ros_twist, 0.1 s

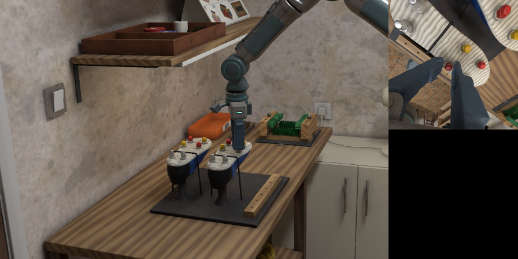R 625 -156 993, 0 -6 -100, 21 -97 6, 23. Camera 476 1542 1557, 16 -94 -29, -99 -15 -5

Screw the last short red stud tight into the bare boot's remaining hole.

twist: {linear: {x: 0.020, y: 0.016, z: 0.031}, angular: {x: 0.03, y: 0.01, z: 2.15}}
gripper: {position: 0.023}
